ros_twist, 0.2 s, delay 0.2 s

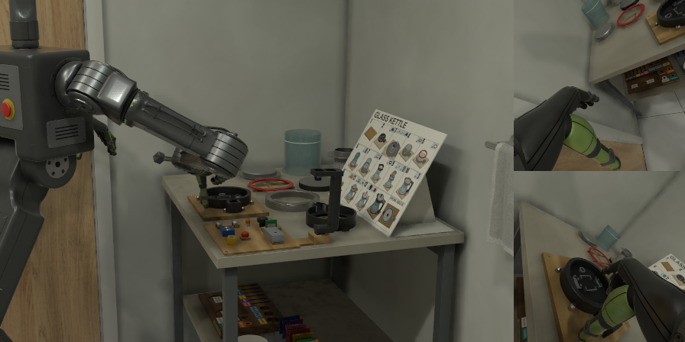R 512 -143 59, 40 7 -91, 89 22 41, 72, tips 15 -12 123, 15 106 124, 6 43 77, -10 40 66, -21 39 60. L 445 288 118, -2 2 -100, -97 22 2, 96, tips 15 12 123, 21 -106 124, 4 -106 125, -13 -107 122, -28 -104 102. Base. Camera -1010 -1511 623, 76 60 -24, 62 -78 0

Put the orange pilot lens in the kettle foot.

right_twist: {linear: {x: -0.014, y: -0.042, z: 0.013}, angular: {x: 0.01, y: 0.12, z: -0.07}}
right_gripper: {position: 0.048}
right_thumb: {thumb_x: 0.000, thumb_y: 0.029, thumb_z: 0.001}
right_index: {index_x: 0.000, index_y: -0.031, index_z: -0.001}
right_middle: {middle_x: 0.000, middle_y: 0.000, middle_z: 0.000}
right_ring: {ring_x: 0.000, ring_y: 0.000, ring_z: 0.000}
right_little: {little_x: 0.000, little_y: 0.000, little_z: 0.000}
left_twist: {linear: {x: 0.000, y: 0.000, z: 0.000}, angular: {x: 0.00, y: 0.00, z: 0.00}}
left_gripper: {position: 0.096}
left_thumb: {thumb_x: 0.000, thumb_y: 0.000, thumb_z: 0.000}
left_index: {index_x: 0.000, index_y: 0.000, index_z: 0.000}
left_middle: {middle_x: 0.000, middle_y: 0.000, middle_z: 0.000}
left_ring: {ring_x: 0.000, ring_y: 0.000, ring_z: 0.000}
left_little: {little_x: 0.000, little_y: 0.000, little_z: 0.000}
cmd_vel: {linear: {x: 0.000, y: 0.000}, angular: {z: 0.00}}
